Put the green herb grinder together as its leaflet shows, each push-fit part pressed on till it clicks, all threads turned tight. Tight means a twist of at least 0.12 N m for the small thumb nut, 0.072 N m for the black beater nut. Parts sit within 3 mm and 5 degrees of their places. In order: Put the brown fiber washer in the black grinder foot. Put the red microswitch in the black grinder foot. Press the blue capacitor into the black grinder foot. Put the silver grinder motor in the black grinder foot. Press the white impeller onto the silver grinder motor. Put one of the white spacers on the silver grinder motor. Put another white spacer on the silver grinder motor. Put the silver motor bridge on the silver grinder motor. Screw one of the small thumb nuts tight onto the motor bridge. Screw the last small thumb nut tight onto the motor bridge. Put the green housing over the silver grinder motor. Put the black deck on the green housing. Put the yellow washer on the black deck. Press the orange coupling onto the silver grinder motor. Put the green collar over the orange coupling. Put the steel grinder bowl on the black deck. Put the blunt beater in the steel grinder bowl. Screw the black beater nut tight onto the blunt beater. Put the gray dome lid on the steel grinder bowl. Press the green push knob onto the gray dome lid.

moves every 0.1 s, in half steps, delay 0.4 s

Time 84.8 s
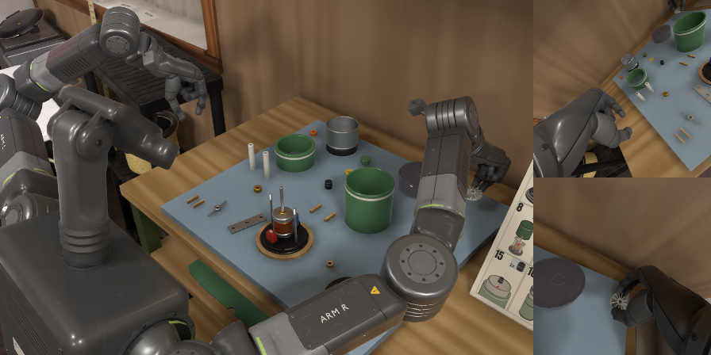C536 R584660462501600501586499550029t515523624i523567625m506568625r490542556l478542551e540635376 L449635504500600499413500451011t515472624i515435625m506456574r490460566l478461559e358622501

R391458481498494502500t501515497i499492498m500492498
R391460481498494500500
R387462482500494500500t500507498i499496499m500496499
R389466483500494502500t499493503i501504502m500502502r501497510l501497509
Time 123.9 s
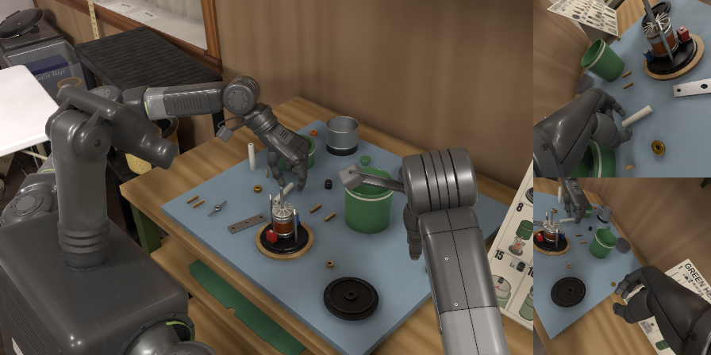C536 R544638398499600500534500594014t515532624i524561626m506561625r490540566l479539559e539636313 L500676490505600507415501552015t515474624i515431625m507457568r490460562l478460555e402636510

L492494492510500492500m500499502l500500501
L489494485517502489500
L485494481525502485500
L483494477529502483500
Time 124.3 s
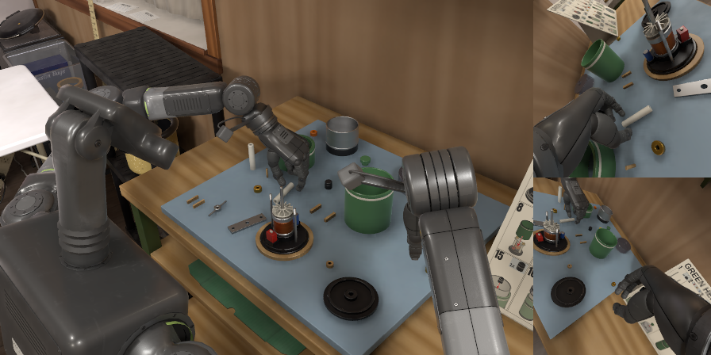C536 R544638398499600500534500594014t515532624i524561626m506561625r490540566l479539559e539636313 L500675490506600508415501552013t515473624i515433625m506457573r490460565l478460558e401636510

L481496475531502481500l501501501
L481500475529502479500
L481500475529502479500
L481502475531502479500e484496499
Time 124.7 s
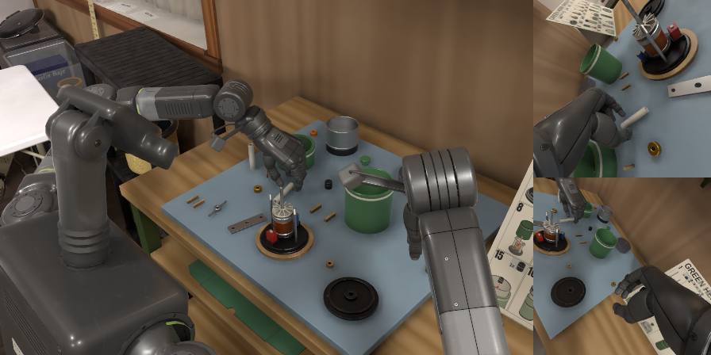C536 R544638398499600500534500594014t515532624i524561626m506561625r490540566l479539559e539636313 L498674488514597521415501553014t515473624i515433625m506457574r490460566l478460558e397634510

L483502477531502481500e490498500
L483504479531502481500e490504502
L483504479529502481500
L485504481527502483500
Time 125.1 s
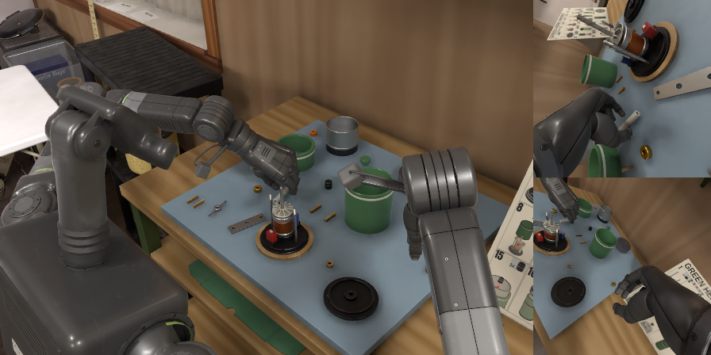C536 R544638398499600500534500594014t515532624i524561626m506561625r490540566l479539559e539636313 L496674483527587540416501554014t515473624i515433625m506457574r490460566l479461559e392634510

L491502488521500487500
L494498494510500492500
hold
hold
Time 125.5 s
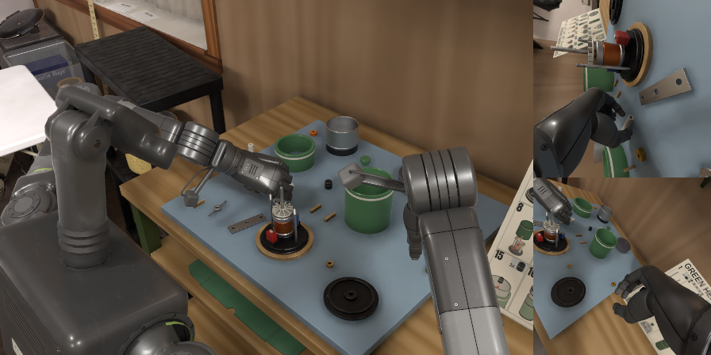C536 R544638398499600501534500594014t515532624i524561626m506561625r490540566l479539559e539636313 L493675479538573557417500556014t515473624i515433625m506457574r490460566l479461559e391635510

hold
hold
hold
hold
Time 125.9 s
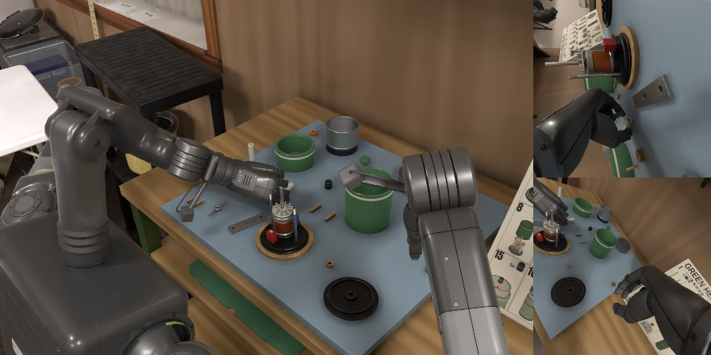C536 R544638398499600500534500594014t515532624i524561626m506561625r490540566l479539559e539636313 L492675479542567561417500556014t515473624i515433625m506457574r490460566l479461559e391637511

L500498502
hold
L500500504
L500502502
L498504502
L498504500
L498502500
L498502500
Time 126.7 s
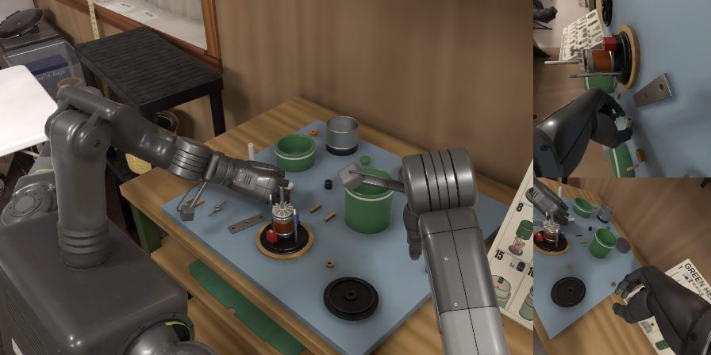C536 R544638398499600500534500594014t515532624i524561626m506561625r490540566l479539559e539636313 L493675479542567561417500556014t515473624i515433625m506457574r490460566l479461559e391637511

L498502500
hold
hold
Lt500499500i500501500
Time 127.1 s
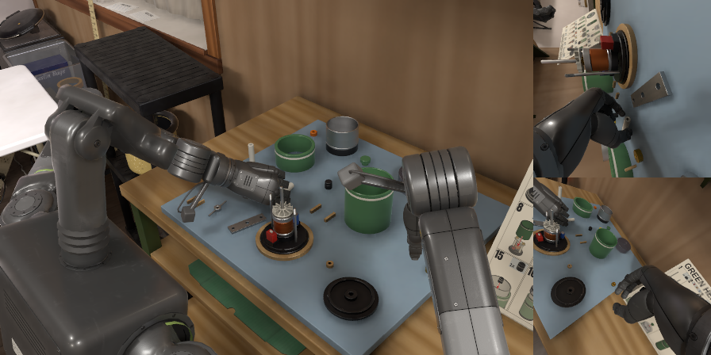C536 R544638398499600500534500594014t515532624i524561626m506561625r490540566l479539559e539636313 L493676479542567561417500556014t515473624i515433625m506457574r490460566l479461559e391637511

Lt500496500i500505500
hold
Lt500495500i500505500
Lt500496500i500505500
Lt501496500i501505500
Lt501496500i501506500
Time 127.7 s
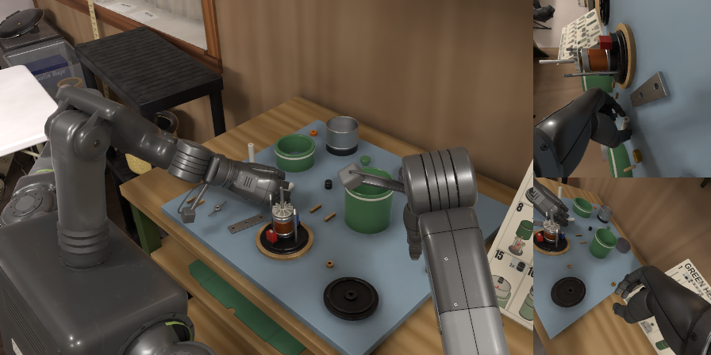C536 R544638398499600501534500594014t515532624i524561626m506561625r490540566l479539559e539636313 L493676479542567561417500556012t515472624i515434625m506457574r490460566l479461559e391638511

Lt500496500i501506500
Lt500500499i501504500
Lt500495498i501507497m500500499r500500499
Lt501489497i502512495m500500497r500500497l500500498
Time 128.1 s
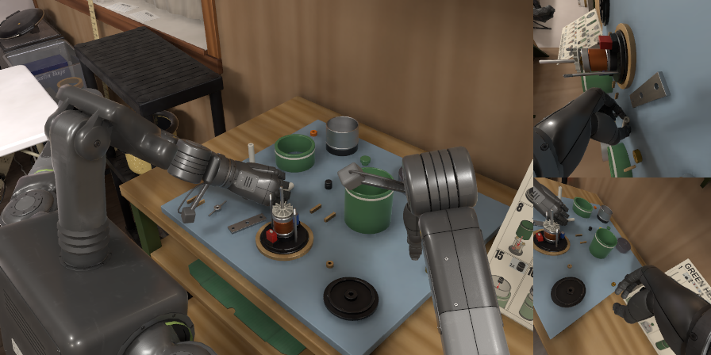C536 R544638398499600501534500594014t515532624i524561626m506561625r490540566l479539559e539636313 L493676479542567561417500556004t515467624i515440626m506456574r490460566l479461559e391638511

Lt502485496i503515494l501500497
Lt502487496i502512495m500500497r500500497
Lt502487496i502514495m500500497r500500497l501499497
Lm500500497r500500497
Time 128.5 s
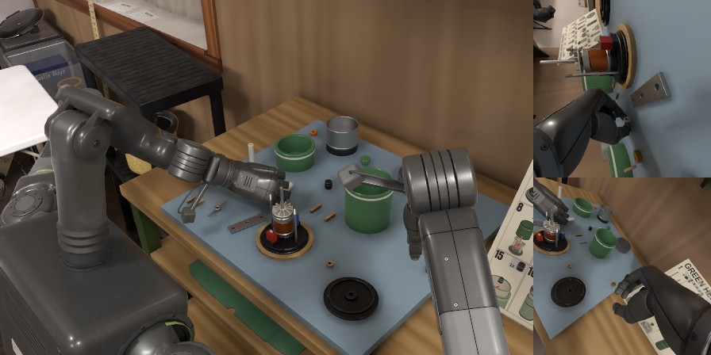C536 R544638398499600501534500594014t515532624i524561626m506561625r490540566l479539559e539636313 L493676479542567561417501556002t515466624i516442626m506456574r490460566l479461559e391638511

Lm500500497r500500497l500500498
Lm500500497r500500497l500500498
hold
L498494500m500500497r500499498l500499498
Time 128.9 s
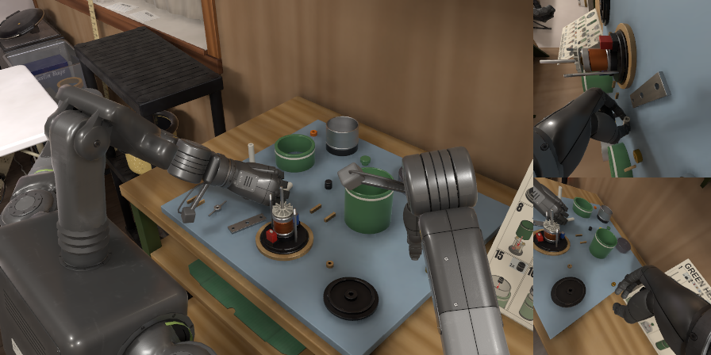C536 R544638398499600500534500594014t515532624i524561626m506561625r490540566l479539559e539636313 L493676479542567562417500556000t515464624i516443625m507456569r490460562l479460555e391638511

L498480500498498500500
L498466500490494500500t502489496i502512495m500500497r500499498
L498464498478490499500t501493498i501507498m500499498l500499499
L498470496470486501500t501495498i501505498m500499499r499499499
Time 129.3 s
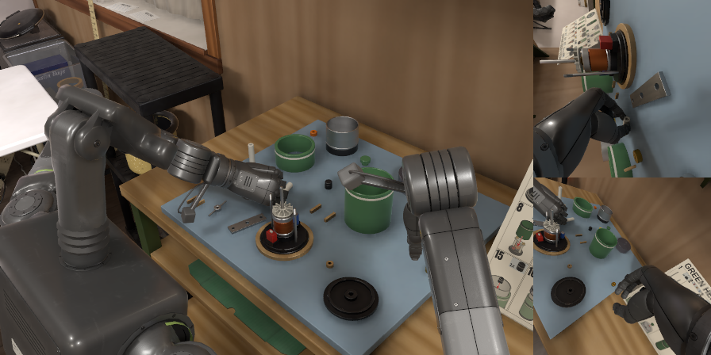C536 R544638398499600501534500594014t515532624i524561626m506561625r490540566l479539559e539636313 L493676479542567561417500556000t515465624i516443626m507456566r490460559l479460553e391637511

L498470494466484500500m500500501
L498466492464484500500r500499501l500500501
L496462490464482500500
L497460486464482500500
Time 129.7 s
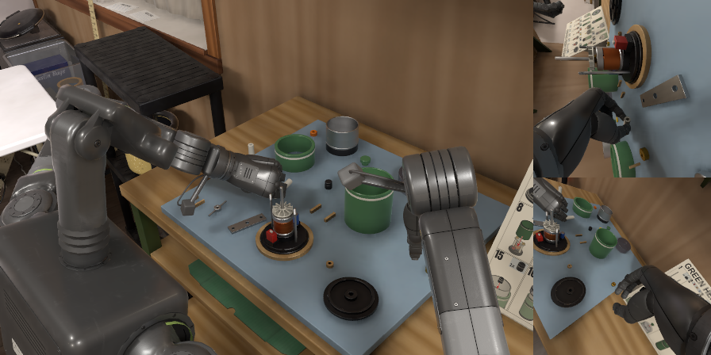C536 R544638398499600501534500594014t515532624i524561626m506561625r490540566l479539559e539636313 L493671479539573556414506551001t515465624i516443626m507455563r490459557l478459551e390635510

L495458482464484500500e500480496
L495454480464484500500
L495452480464484500500
L495452480464484500500
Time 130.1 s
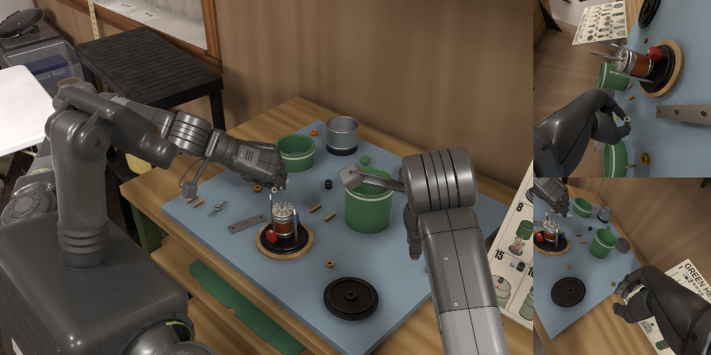C536 R544638398499600500534500594014t515532624i524561626m506561625r490540566l479539559e539636313 L492665477532585541409516538001t516465624i516443625m507456564r490458557l478459552e390633510

L495454478462484500500
L493454478464482502500
L493454476464484502500
L493454476464484500500
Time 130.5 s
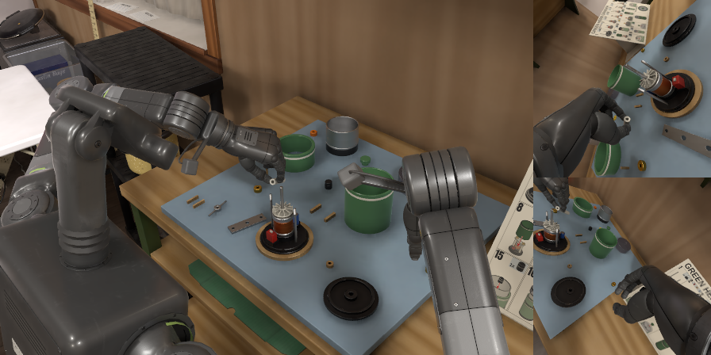C536 R544638398499600501534500594014t515532624i524561626m506561625r490540566l479539559e539636313 L492657472528593521405524522001t516465624i516443625m507456564r490458558l478459552e390629510

L493456478464484500500
L493460478464482500500
L493462478464482500500e494486498
L495466480464484500500e494490498
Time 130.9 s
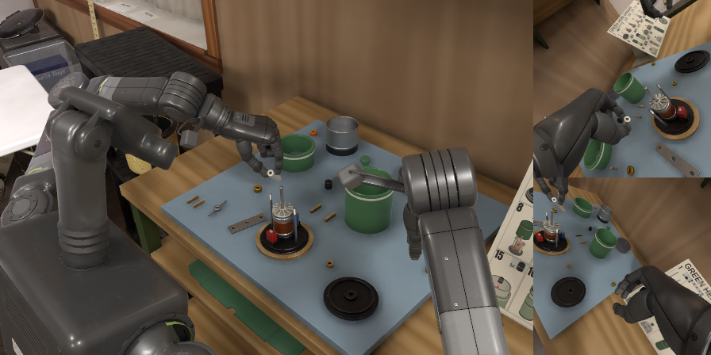C536 R544638398499600501534500594014t515532624i524561626m506561625r490540566l479539559e539636313 L491649467526596503404526506001t516465624i516443625m507456564r490458558l478459552e390628509

L495470484464484500500
L493474484464484500500
L493480486464484500500
L495484488464484500500
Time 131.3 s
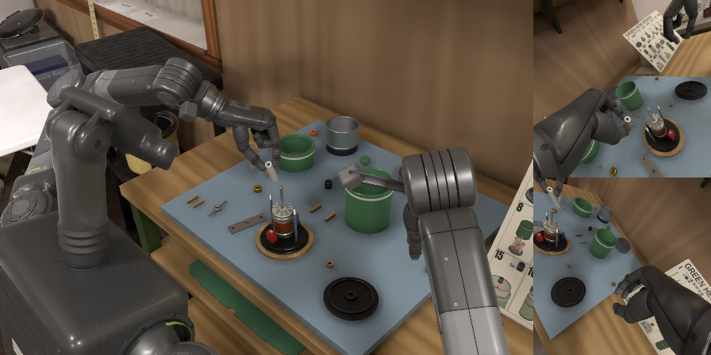C536 R544638398499600500534500594014t515532624i524561626m506561625r490540566l479539559e539636313 L490640461527594479404525486001t516465624i516443625m507456564r490458558l478459552e389625509

L494490492468486500500
L494496496472488501500
L496500498474488501500
L496506500478488501500
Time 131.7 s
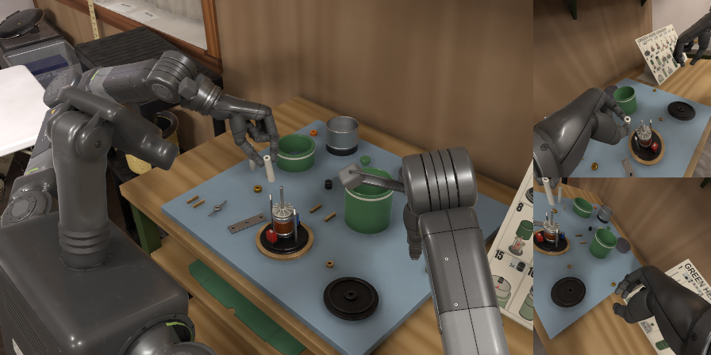C536 R544638398499600501534500594014t515532624i524561626m506561625r490540566l479539559e539636313 L489635457531586459407519469001t516465624i516443625m507456564r490458558l478459552e388626509

L496512500484492499500
L498516500492496500500
L498510498
hold
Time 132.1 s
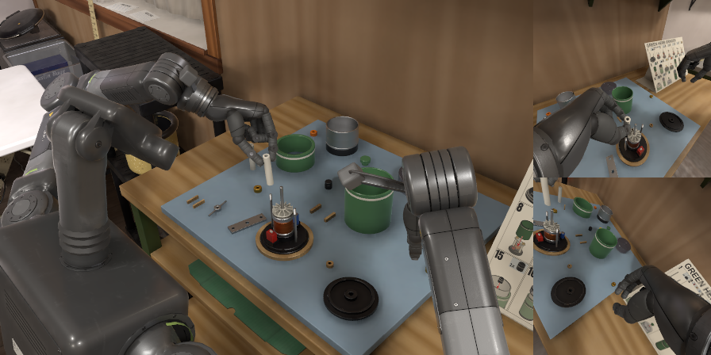C536 R544638398499600500534500594014t515532624i524561626m506561625r490540566l479539559e539636313 L489634456534578447410512459001t516465624i516443625m507456564r490458558l478459552e386628509

L498498500500500500500
L498498500
hold
hold
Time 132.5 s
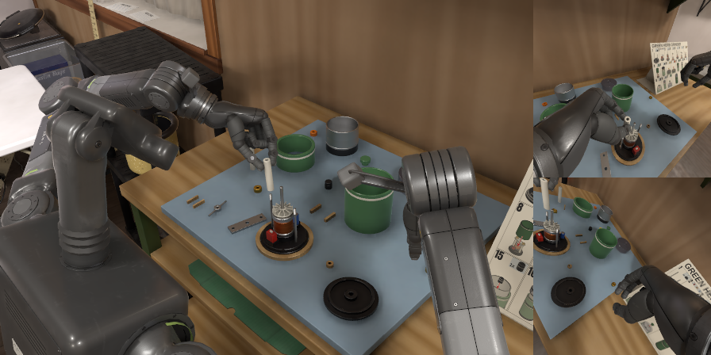C536 R544638398499600500534500594014t515532624i524561626m506561625r490540566l479539559e539636313 L489637456536573443411508455001t516465624i516443625m507456564r490458558l478459552e384630509

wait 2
L500502502496500500500
L500506502494500500500
L498510502
L498508500
L498506500
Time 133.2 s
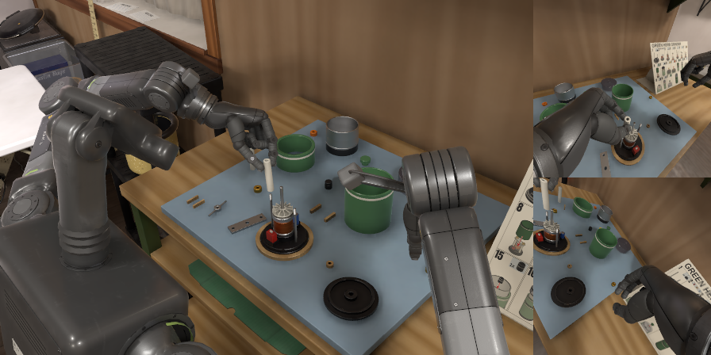C536 R544638398499600501534500594014t515532624i524561626m506561625r490540566l479539559e539636313 L489637456536573442411508455001t516465624i516443625m507456564r490458558l478459552e384631510

hold
L498502498
L498504498
L498504500
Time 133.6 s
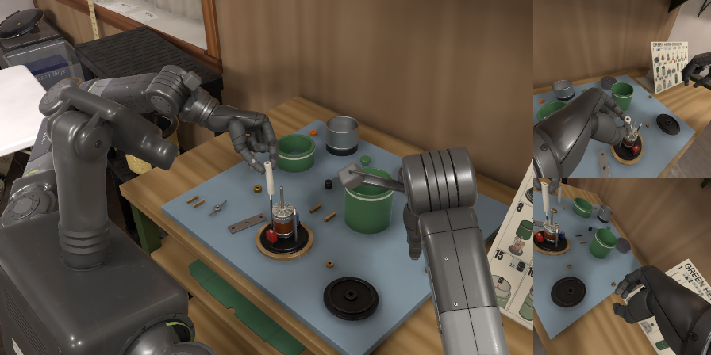C536 R544638398499600500534500594014t515532624i524561626m506561625r490540566l479539559e539636313 L489639456536572441411507454001t516465624i516443625m507456564r490458558l478459552e384632510

L498504500
L498506500
L498498500t500492498i501507498m500500501
Lt500491498i501508498m500499500r499500499
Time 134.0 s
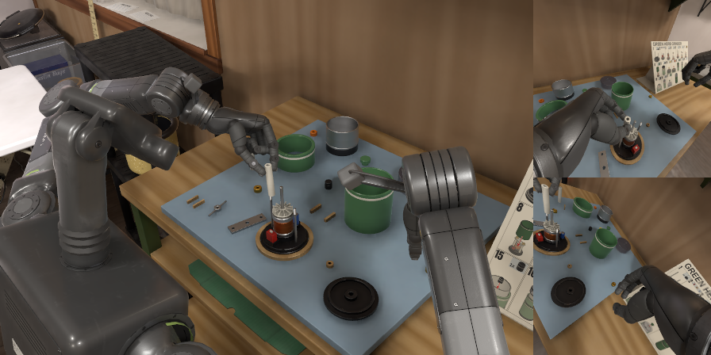C536 R544638398499600500534500594014t515532624i524561626m506561625r490540566l479539559e539636313 L489640456536572441411507455001t516465624i516443625m507456564r490458558l478459552e384632510

Lm500500499l500500499
Lr500499499
Li501509497m500500499r500499499
Li501506498
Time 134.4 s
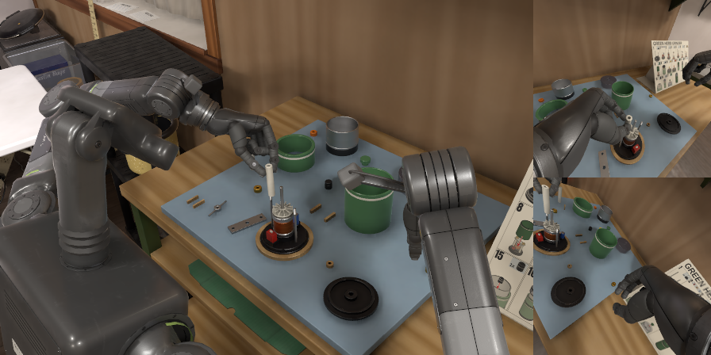C536 R544638398499600500534500594014t515532624i524561626m506561625r490540566l479539559e539636313 L489640456536572441411507454000t516464624i516443625m507455565r490458557l478459552e384632510

Lt500496499
Lt500495498i501506498m500500499r500500499
Lt499501501i500499501m499501511r500503510l501502508
Lt499499501i500500501
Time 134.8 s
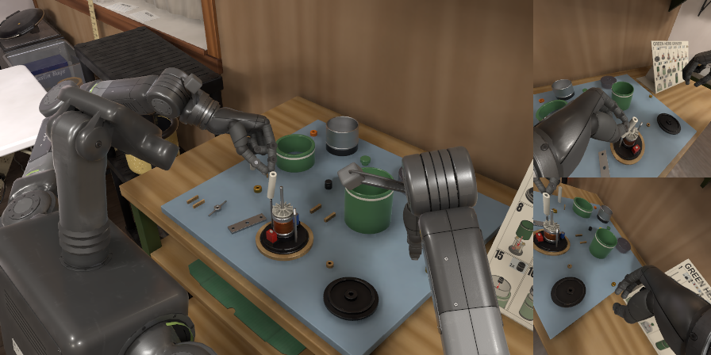C536 R544638398499600500534500594014t515532624i524561626m506561625r490540566l479539559e539636313 L489640456536572441411507455000t516460623i517448624m507455563r490457556l478459551e384632510

Li500501501
Lt500507500i499492500r500500502
Lt500512500i499487499
hold
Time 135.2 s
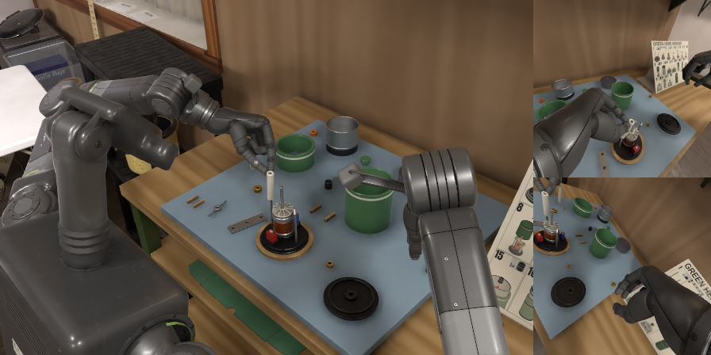C536 R544638398499600500534500594014t515532624i524561626m506561625r490540566l479539559e539636313 L489640456536572441411507455000t515461624i517447625m506457572r490460564l479461557e384632510

Li499492500
hold
hold
L496498498
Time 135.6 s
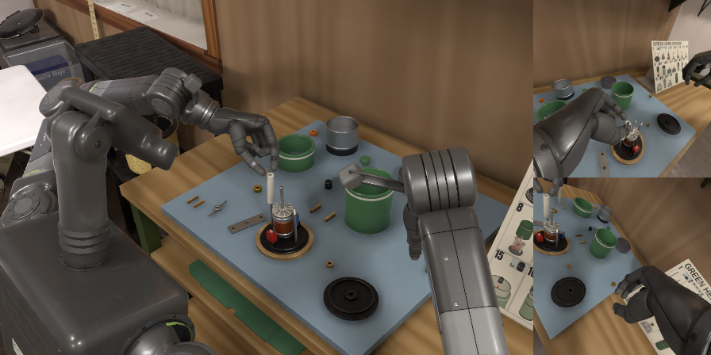C536 R544638398499600500534500594014t515532624i524561626m506561625r490540566l479539559e539636313 L489640456536572441411507455009t515470624i516437625m506456574r490460566l479461559e384632510

hold
L496498498
L496500498
L496504496
L496508492
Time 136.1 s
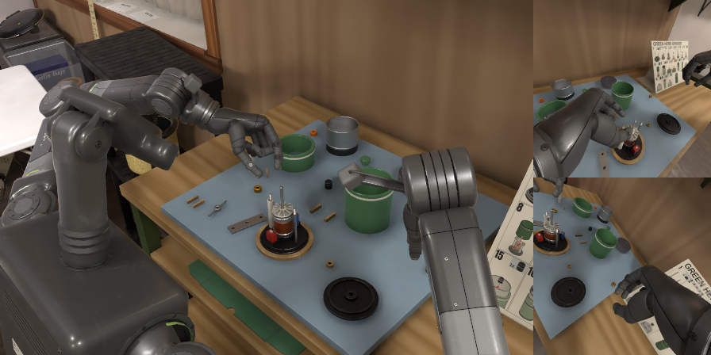C536 R544638398499600500534500594014t515532624i524561626m506561625r490540566l479539559e539636313 L489640456536572441411507455012t515472624i515434625m506456574r490460566l479461559e384632510

L498512490
L502512490
L502512492
L502508494
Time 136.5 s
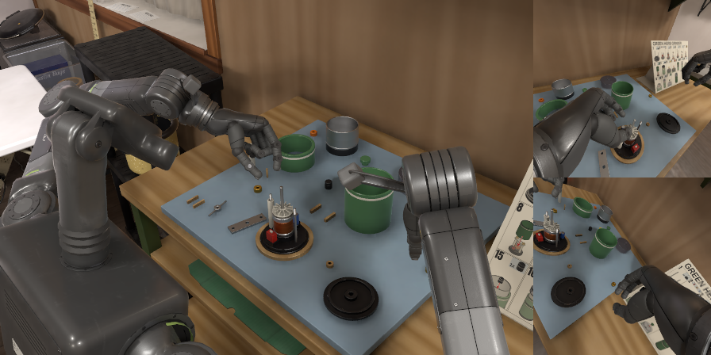C536 R544638398499600500534500594014t515532624i524561626m506561625r490540566l479539559e539636313 L489640455536572441411507455012t515472624i515434625m506456574r490460566l479461559e383633510

L500504496
hold
hold
hold
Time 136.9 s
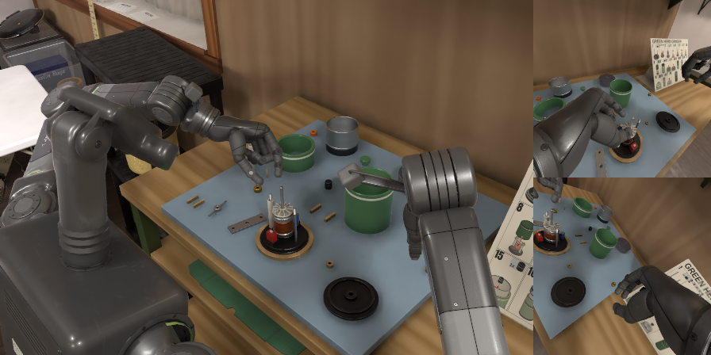C536 R544638398499600500534500594014t515532624i524561626m506561625r490540566l479539559e539636313 L489643454536572441411507455012t515472624i515434625m506456574r490460566l479461559e385634510

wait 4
L496484510510496506500t500501500i500499500
L493472524517492515500
L490468548525488519500
L487478571525488521500t500501500
L481488593525488521500
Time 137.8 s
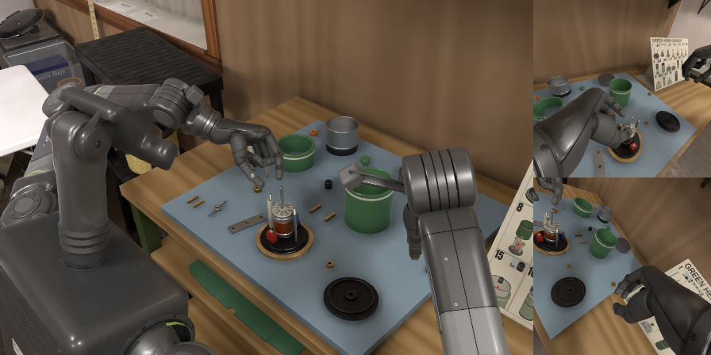C536 R544638398499600500534500594014t515532624i524561626m506561625r490540566l479539559e539636313 L490644453536572441411507455012t515472624i515434625m506456574r490460566l479461559e385634510

L479498603525490521500e486484497
L477506609525490519500e484492497
L479510607523490519500e486496495
L479520607523488519500e490502500
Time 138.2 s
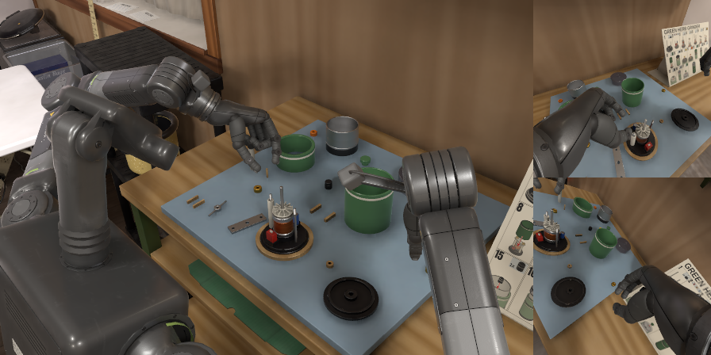C536 R544638398499600501534500594014t515532624i524561626m506561625r490540566l479539559e539636313 L488639465529585456414503448014t515473624i516434625m506456574r490460566l479461559e386627509

L481522603525488519500e494500500
L481530595525488519500e498500500
L484534583527488519500
L489540560525488519500
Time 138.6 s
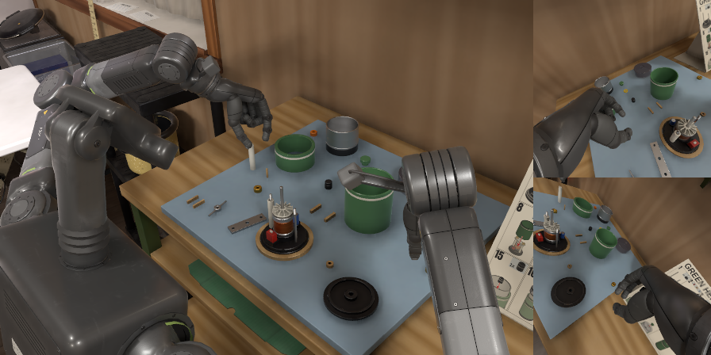C536 R544638398499600500534500594014t515532624i524561626m506561625r490540566l479539559e539636313 L483641488519594473418500443014t515474624i516434625m506456574r490460566l479461559e383626508

L494540536523490519500
L497536516515494513500
L498530502
L498518498
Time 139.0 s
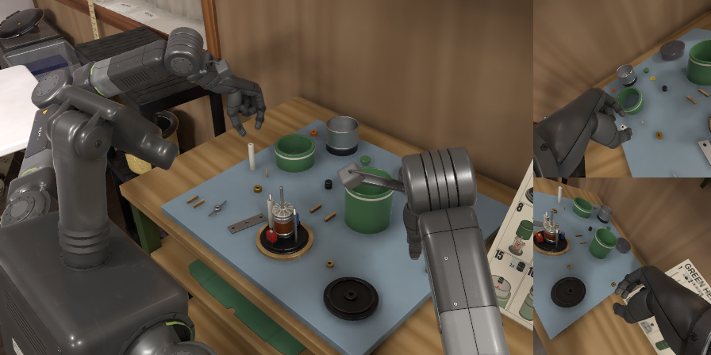C536 R544638398499600501534500594014t515532624i524561626m506561625r490540566l479539559e539636313 L480647506509599489423500437014t515474624i516434625m506456574r490460566l479461559e382626508

hold
hold
hold
hold
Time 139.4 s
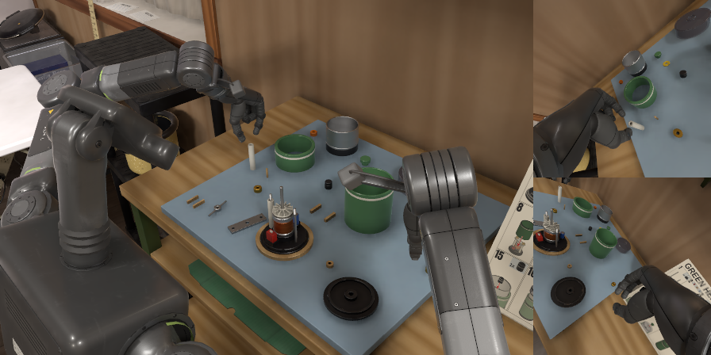C536 R544638398499600500534500594014t515532624i524561626m506561625r490540566l479539559e539636313 L479655511500600500426500433014t515474624i516434625m506456574r490460566l479461559e385627509

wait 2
L500514500
L502528502
L500532502
L498522500
L498512498
hold
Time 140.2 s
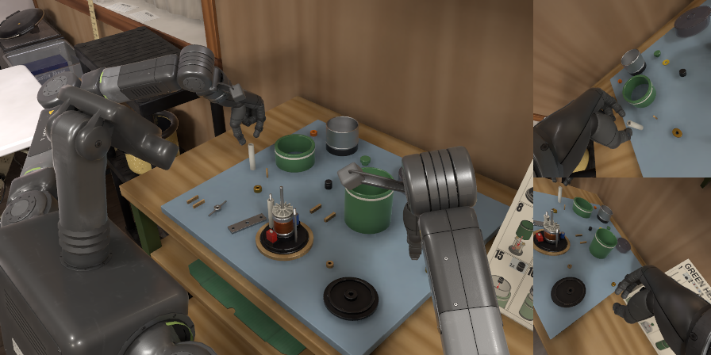C536 R544638398499600501534500594014t515532624i524561626m506561625r490540566l479539559e539636313 L479658511500600500426500433014t515474624i516434625m506456574r490460566l479461559e385628509

L498500500
hold
hold
hold
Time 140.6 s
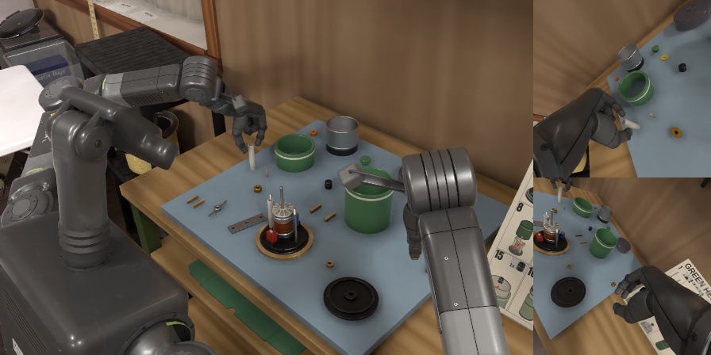C536 R544638398499600500534500594014t515532624i524561626m506561625r490540566l479539559e539636313 L479662511500600500426500433014t515474624i516434625m506456574r490460566l479461559e384630509

hold
Lt500495500i500504500
hold
Li500504500
Lt500496500i500504500
Li500504500
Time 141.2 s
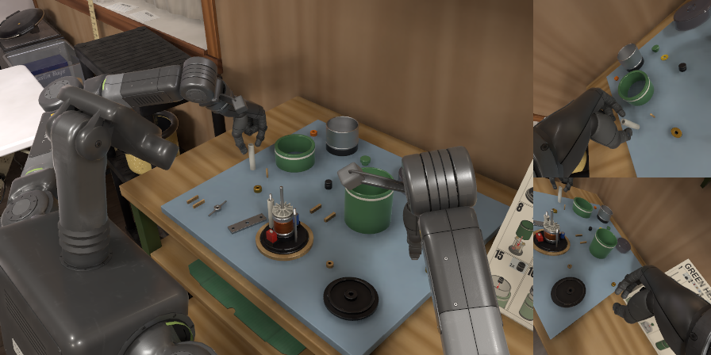C536 R544638398499600500534500594014t515532624i524561626m506561625r490540566l479539559e539636313 L479663511500600500426500433014t515473624i516434625m506456574r490460566l479461559e384630509

Lt500496500i500504500
Lt500496500i500504500
Lt499500500i500502500
Lt500496498i501505498m500500499r500500499
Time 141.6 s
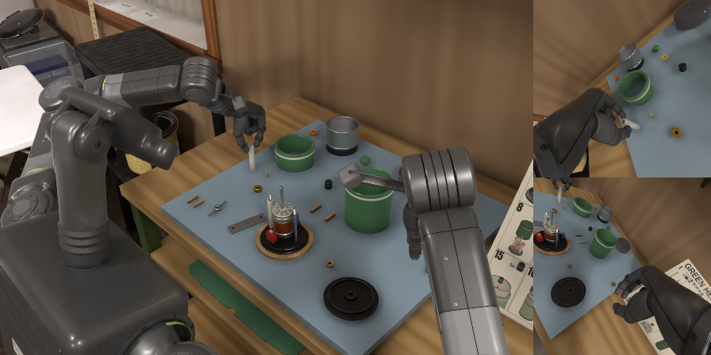C536 R544638398499600500534500594014t515532624i524561626m506561625r490540566l479539559e539636313 L479663511500600500426500433005t515468624i516439625m506456574r490460566l479461559e384630509

Lt501490496i502510496m500500497r500500497l500500498
Lt502486495i502513495
Lm500500497r500500497l501500497
Lm500500497r500500497
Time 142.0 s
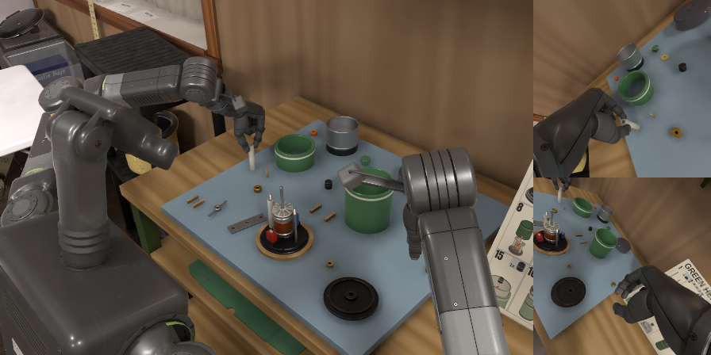C536 R544638398499600500534500594014t515532624i524561626m506561625r490540566l479539559e539636313 L479663511500600500426500433003t515466625i516441626m506456574r490460566l479461559e384630509

Lm500500497l501499498
Lm500500497r500500497l500499498
hold
Lm500500497r500499497l500500498
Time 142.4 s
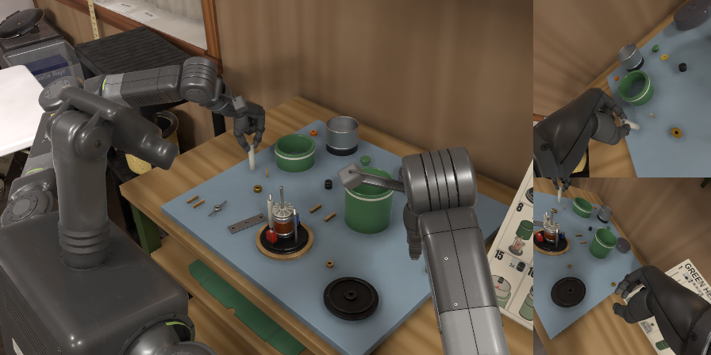C536 R544638398499600500534500594014t515532624i524561626m506561625r490540566l479539559e539636313 L479663511500600500426500433001t515465624i516443625m506456571r490460563l479461557e384630509

L498494498
L498476498m500500497r500499498l500499498
L498454498e504478496
L498444496500504500500m500500497r500499499e508472494
L501444488500508500500
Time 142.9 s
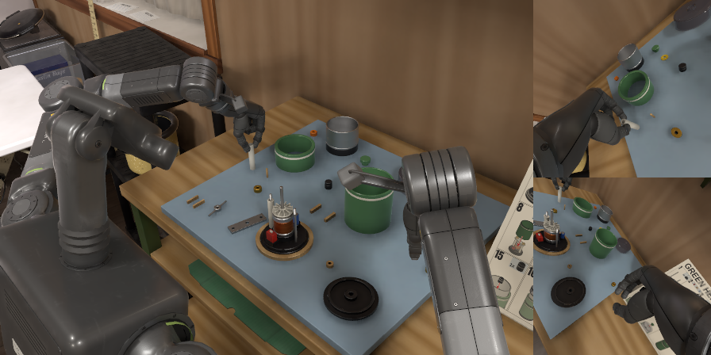C536 R544638398499600500534500594014t515532624i524561626m506561625r490540566l479539559e539636313 L479663511500600500426500433001t515465624i516443625m506455566r490460558l479460553e384630509

L507444470500512500500
L514440451500514500500r499499499l500500499
L521440429500516500500
L524438415500516500500
